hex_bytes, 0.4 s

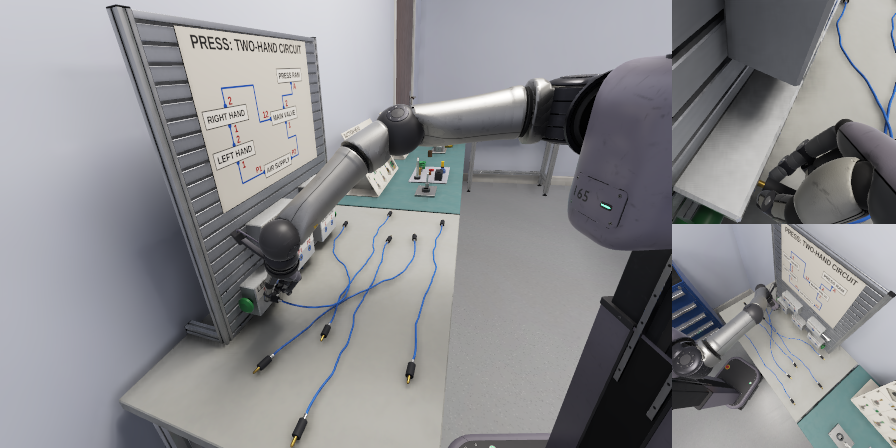R -175 417 523, -54 84 -6, 45 35 82, 2, tips 12 30 104, 14 52 105, 5 38 53, -8 36 47. Base. Camera 479, -4 44 90, 100 8 0

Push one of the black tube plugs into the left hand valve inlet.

6D084477C8878DB711F1B7F97DF8067FD824805800800800800800800800800800
